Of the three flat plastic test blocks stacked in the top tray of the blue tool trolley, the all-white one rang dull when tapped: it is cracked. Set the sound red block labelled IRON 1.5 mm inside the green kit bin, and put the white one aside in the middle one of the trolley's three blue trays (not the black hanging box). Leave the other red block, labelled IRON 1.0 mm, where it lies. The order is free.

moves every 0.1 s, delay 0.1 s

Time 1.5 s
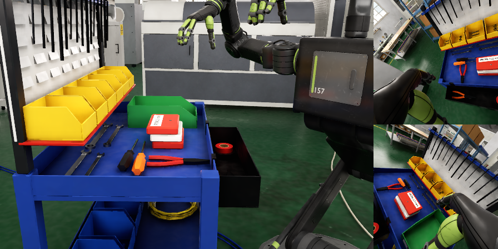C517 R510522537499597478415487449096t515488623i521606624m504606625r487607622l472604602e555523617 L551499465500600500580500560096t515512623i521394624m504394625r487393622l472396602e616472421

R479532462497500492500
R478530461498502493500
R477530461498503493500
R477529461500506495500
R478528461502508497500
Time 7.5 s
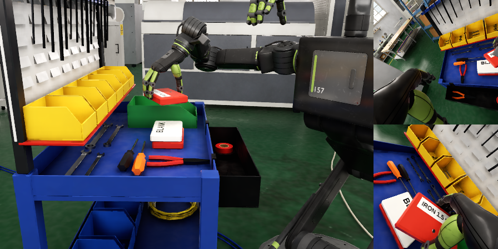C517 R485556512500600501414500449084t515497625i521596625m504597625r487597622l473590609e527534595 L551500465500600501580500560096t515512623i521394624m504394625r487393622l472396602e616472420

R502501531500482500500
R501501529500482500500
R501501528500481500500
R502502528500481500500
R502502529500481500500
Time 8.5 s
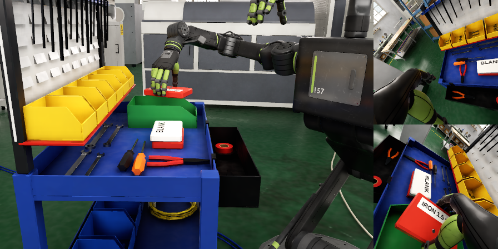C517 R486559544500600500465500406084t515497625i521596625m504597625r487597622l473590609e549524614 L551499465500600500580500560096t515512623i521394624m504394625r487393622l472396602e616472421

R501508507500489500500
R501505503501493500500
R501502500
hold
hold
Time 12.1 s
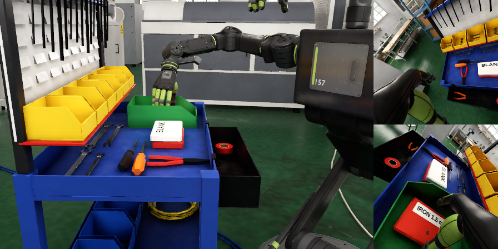C517 R486574548500600500478500402096t515490624i521604625m504604625r487604622l473601604e549515614 L551489465500600501580500560096t515512623i521394624m504394625r487393622l472396602e617463421

R500479500e500479500 L501479500e499479501
R501478499e500479500 L500478499e499479501
R501477499e500479500 L501478499e499479502
R501478499e500480500 L501479499e499479501
R501479500e500480500 L501480499e499479501
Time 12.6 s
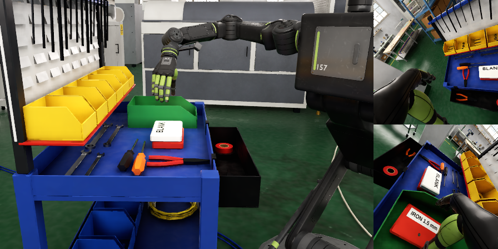C517 R486563548500600500478500402096t515490624i521604625m504604625r487604622l473601604e549504614 L551478465500600500580500560096t515512623i521394624m504394625r487393622l472396602e617452421

R501480499e499479500 L501481499e499479500
R501485499e499479499 L501486499e498481499
L501492499
hold
R501499500
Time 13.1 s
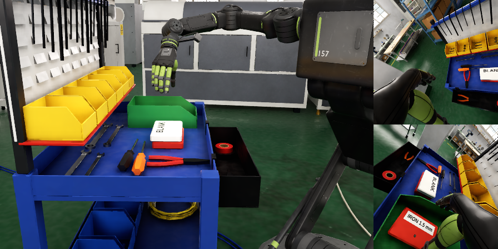C517 R486557548500600500478500402096t515490624i521604625m504604625r487604622l473601604e549496614 L551472464500600501580500560096t515512623i521394624m504394625r487393622l472396602e616445420

hold
hold
R501497495500502500500t500498499i500502499m500503500r500503500l499503498
R501497490500505500500
R501496483501509500500m500502500
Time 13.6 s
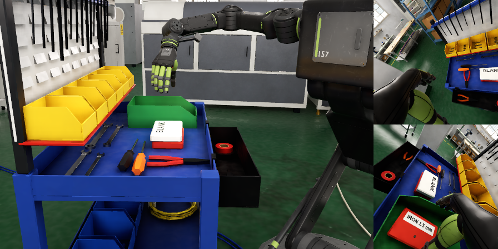C517 R486557547500600500475500403096t515489623i521605624m504606625r487607622l472601604e549497614 L551472465500600500580500560096t515512623i521394624m504394625r487393622l472396602e616445421

R500495478501513500500i500501500
R501493474501515500500
R501492471501517500500
R501493469500519500500
R501495470500519500500
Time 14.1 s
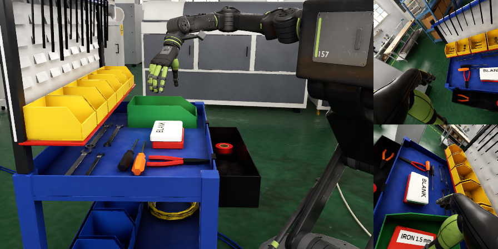C517 R486554533501600502449502414096t515488623i521606624m504606625r487607622l472601604e544499611 L551472465500600500580500560096t515512623i521394624m504394625r487393622l472396602e616445421

R502497471500518500500
R502499471500518500500
R502501472499519501500
R502503473499519501500
R502504473500519501500
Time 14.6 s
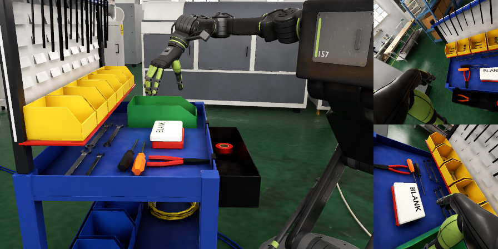C517 R486555518502600501423502436096t515488623i521606624m504606625r487607622l472601604e534506603 L551472465500600500580500560096t515512623i521394624m504394625r487393622l472396602e616445421

R502505473500518501500
R502506474500518501500
R503507474499518501500
R503507474499518501500
R503508474500519501500e482517464
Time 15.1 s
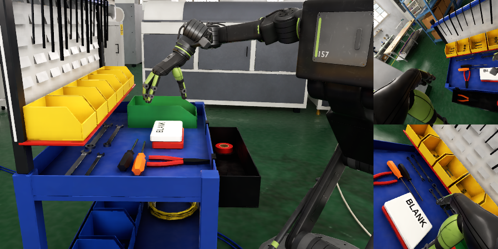C517 R487559504501600500406501465096t515488623i521606624m504606625r487607622l472601604e523516587 L550472464500600500580500560096t515512623i521394624m504394625r487393622l472396602e616445421

R503509475500519501500e484514464
R504510478500517501500
R503512484500515501500 L502500500
R503513488499513501500
R502511494500510500500
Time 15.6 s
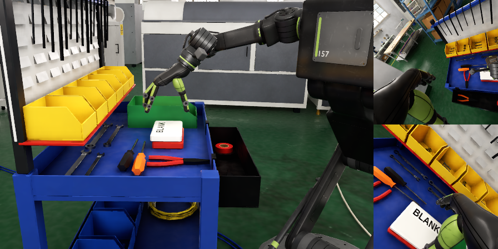C517 R487566493500600500400500495096t515488623i521606624m504606625r487607622l472601604e517523571 L550472464500600501580500560096t515512623i521394624m504394625r487393622l472396602e616444421

R502508498500506500500
R501504499
hold
hold
hold
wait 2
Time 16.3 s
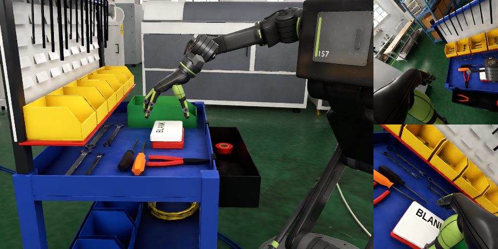C517 R488569493500600500400500501096t515488623i521606624m504606625r487607622l472602604e517525569 L551472465500600500580500560096t515512623i521394624m504394625r487393622l472396602e616444421

Re501505499
Re504515498
Re507523496
Re509525495
Re510526494
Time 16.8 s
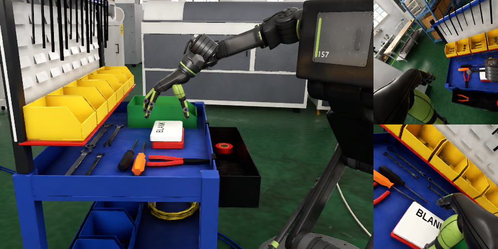C517 R487568493500600500400500500096t515488623i521606624m504606625r487607622l472602604e520533567 L551472465500600501580500560096t515512623i521394624m504394625r487393622l472396602e616444421

Re511526492
Re512526490
R502499500500501500500e513526489
Re513526488
R501499500e509518491
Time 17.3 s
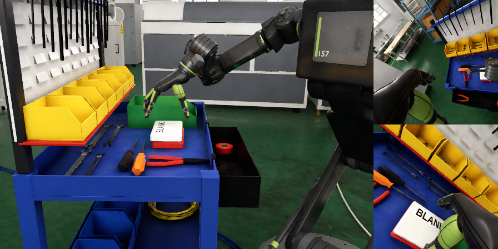C517 R488569493500600500400500501096t515488623i521606624m504606625r487607622l472602603e526547562 L550472464500600501580500560096t515512623i521394624m504394625r487393622l472396602e616444421

Re504507496
hold
hold
Rl500502499
hold
hold
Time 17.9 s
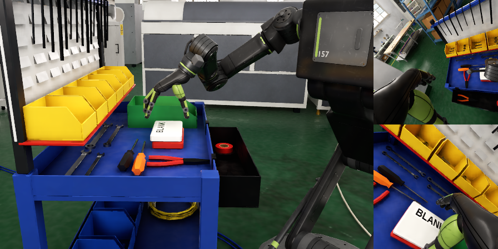C517 R487569493500600500400500501096t515488623i521606624m504606625r487607622l472603603e527549561 L550472465500600500580500560096t515512623i521394624m504394625r487393622l472396602e616444421

hold
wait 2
R502505502
R502513505500499500500
R501519505
R501520503
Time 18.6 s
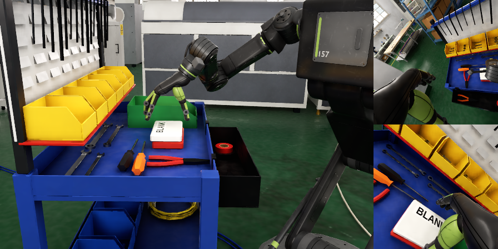C517 R488573494500600500400500500096t515488623i521606624m504606625r487607622l472604602e529550564 L551472464500600501580500560096t515512623i521394624m504394625r487393622l472396602e616444421

R501518501
R501514500
R502507500
hold
R501498500
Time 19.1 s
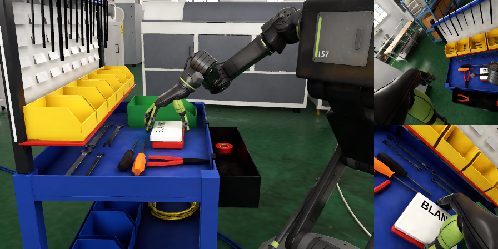C517 R488580495500600500400500500096t515488623i521606624m504606625r487607622l472604602e531552566 L550472464500600501580500560096t515512623i521394624m504394625r487393622l472396602e616444421

Rt500510501i500495501m500494500r500494500l500496502
Rt500511502i500488501m500488500r500488500l500491505
R501499500t500509501i500493501m500488500r500489500l500493504
Rt500502500i500499500m500495500r500495500l500495502
Rt500511501i500497501m501500500r500499500
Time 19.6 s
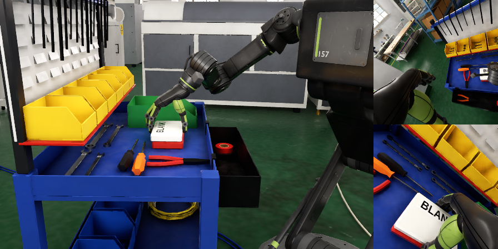C517 R488580495500600500400500500088t515495624i521598625m504597625r487597621l472595607e531552566 L550472465500600501580500560096t515512623i521394624m504394625r487393622l472396602e616444421

Rt500526501i500489501m500496500r500498500
Rt501538499i499482502m500492500r500496501
Rt501534499
Rt500530500i500484502
Rt500528500i500485502
Rr501496500
R501497500t500529500
R501491500
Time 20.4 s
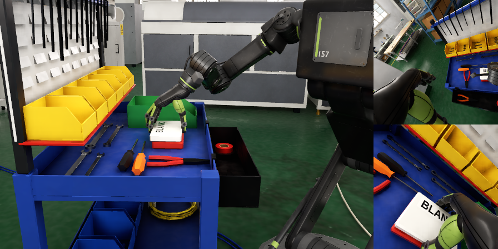C517 R488580495500600500400500500085t516498624i521598626m504598625r487598622l473591608e531552566 L551472465500600501580500560096t515512623i521394624m504394625r487393622l472396602e616444421

R502483500500499500500i500484502r500495501
R506473503499495499500
R510466507498490498500t500531499
R514466511497486498500
R517468514497483497500
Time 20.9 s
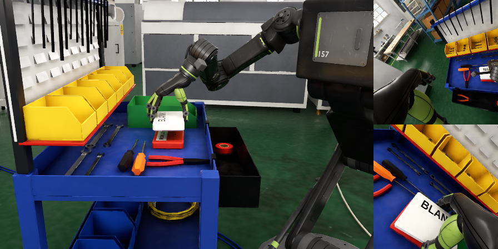C517 R490568496502600498401502490085t516498624i521598626m504598625r487598622l473591608e529547570 L550472464500600501580500560096t515512623i521394624m504394625r487393622l472396602e616444421

R518473516497481497500t499531499
R518477516498481497500
R518481516498481498500e506479534
R518485517498481498500
R518488519498481498500
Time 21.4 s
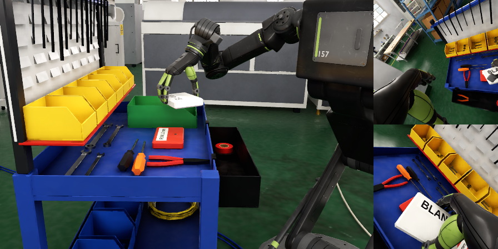C517 R500556505508600495410505457084t515499624i521598626m504598625r487598622l473592608e532537588 L550472465500600501580500560096t515512623i521394624m504394625r487393622l472396602e616445421

R518490519499482499500
R518493519499482500500e520480534
R519495520498481500500e525493528
R519498521498481501500
R519501522498481502500
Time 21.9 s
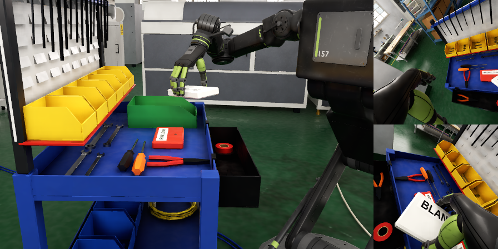C517 R509552515511599495431503428084t515498624i521598626m504598625r487598622l473592608e544532604 L551472465500600501580500560096t515512623i521394624m504394625r487393622l472396602e616445421

R520503524498481502500
R521505527498482502500
R524508529498482502500
R527510532497482502500
R530513534497482501500
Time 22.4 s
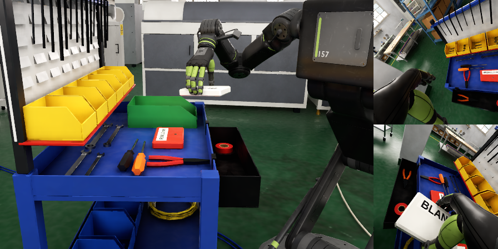C517 R521555529508599492459496409084t515499624i521598626m504598625r487598622l473592608e566549606 L551472465500600501580500560096t515512623i521394624m504394625r487393622l472396602e616445421

R533515537496483500500
R534516538496486500500
R535517537497489499500 L501499499
R533515532498492498500
R529512527499495498500e544492503
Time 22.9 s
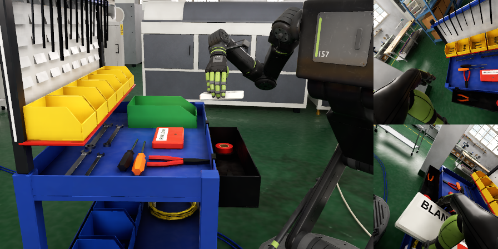C517 R538563548509599487484488402084t515498624i521598626m504598625r487598622l473592608e595556604 L551472465500600501580500560096t515512623i521394624m504394625r487393622l472396602e616445421

R521509518499497498500e532488506
R514506512500499498500e520493502
R506503505
R502500501
hold
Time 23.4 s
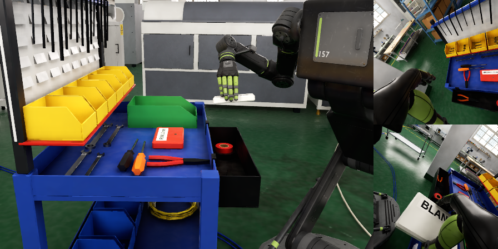C517 R546567556511598486487487402084t515498624i521598626m504598625r487598622l473592608e605553605 L551472465500600500580500560096t515512623i521394624m504394625r487393622l472396602e616445421

hold
Rt501530500r501495501l500502499
hold
R500499498
R499500498t500532499i499483502m500491501r501496500
hold
Rt501534498i499481501m500490500
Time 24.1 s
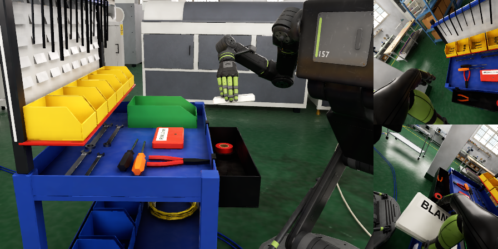C517 R546567556511598486487487402084t515499625i521598626m504598626r488598622l473591608e605553605 L551472465500600500580500560096t515512623i521394624m504394625r487393622l472396602e616445421

Rm501489500r500494501
Rt501535498
R500500499t500534499 L500501499
R500503499t500532499i500482502m500490500r501495501e500504500 L500504499e499504500
R500508499e499510500 L500509498e500510500
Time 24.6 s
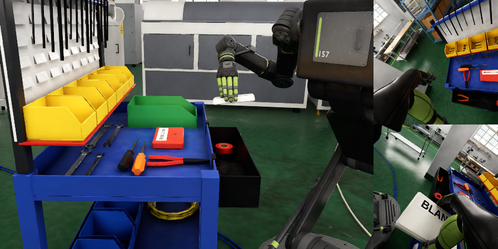C517 R546568556511598486487487402084t515498624i521598625m504598625r487598622l473592608e605554605 L551473465500600500580500560096t515512623i521394624m504394625r487393622l472396602e616445421

R501514499e499516501 L501515498e500516501
R501518499t500531499i499483502m500491500r500496500e499520501 L501519499e500520501
R500522499e500522500 L501522499e499522500
R500526499e502523498 L500526499e499523499
R500525499e502522498 L500526498e499523499
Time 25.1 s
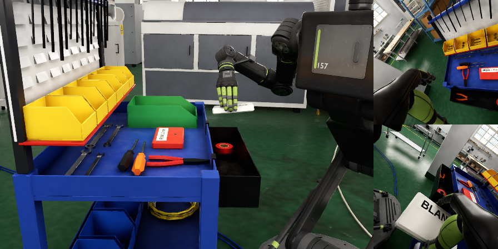C517 R546579556511598486487487402084t515499624i521598625m504598625r487598622l473592608e605565605 L551484465500600500580500560096t515512623i521394624m504394625r487393622l472396602e616456420

R500521499e500521500 L500523498e499521500
R500519499e499520500 L500520498e500520501
R500520499e500521500 L500520499e499521501
R500519499e499521500 L500519499e499521501
R500519499e499521500 L500520499e500521501
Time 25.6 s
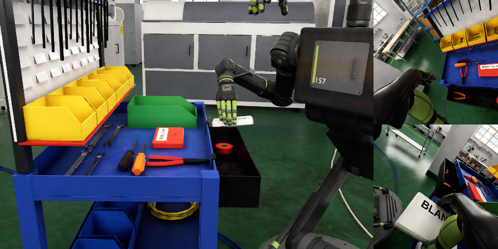C517 R546591556511598486487487402084t515499624i521598625m504598625r487598622l473592608e606576604 L551496465500600500580500560096t515512623i521394624m504394625r487393622l472396602e616467420

R500521499e500521500 L500522498e500521500
R500520499e500520500 L500521498e500521500
R500518499e499520501 L500519498e500520501
R500518499t500532499i500482502m501490500r501495501e499521501 L500519499e500521501
R500520499e499521500 L500520499e499521501
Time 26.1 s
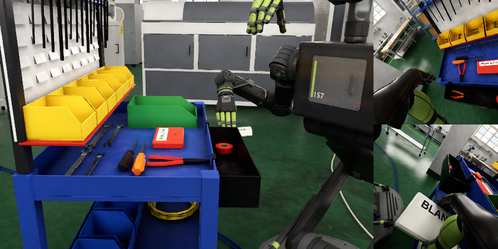C517 R546602556511598486487487402084t515499624i521598625m504598625r487598622l473592608e606587605 L551507465500600500580500560096t515512623i521394624m504394625r487393622l472396602e616479420

R500520499e500521500 L500520499e499521500
R500520499e500521500 L500521498e500521500
R500520499e500521500 L500521498e500521500
R500520499e499521500 L500521498e500521501
R500520499e499521500 L500521499e500521501
